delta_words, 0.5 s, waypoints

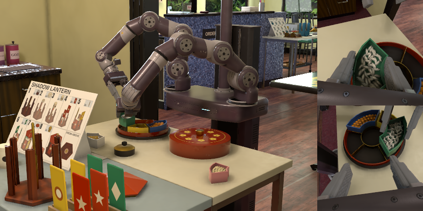R -153 443 2080, 47 72 -51, -73 -1 -68, 75. L -139 494 1951, -17 58 80, 98 1 19, 57. Base. Camera 583, 0 23 97, 100 0 0

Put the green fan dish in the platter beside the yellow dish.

R right 0 L down 12 close 8 B500500500
